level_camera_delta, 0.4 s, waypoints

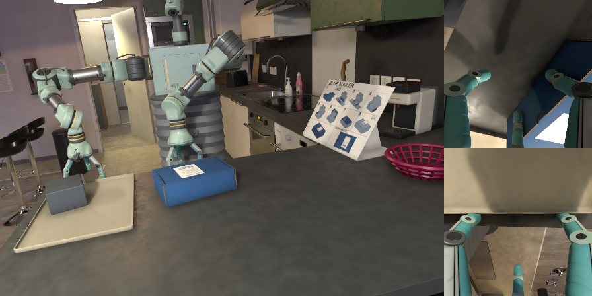R -579 432 1156, -2 100 9, -96 -4 26, 138, tips 0 -76 147, 67 39 147, -67 39 147. L -176 411 1101, 5 99 -12, 99 -7 -12, 103, tips 0 60 146, 52 -30 146, -51 -31 146. Base. Camera 451, -3 30 95, 100 9 0

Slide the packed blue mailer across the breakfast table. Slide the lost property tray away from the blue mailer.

R508499469499501501502t500499500i501500500m500500501 L512500474500500500501t500501501i500500500m499500500 B499500499
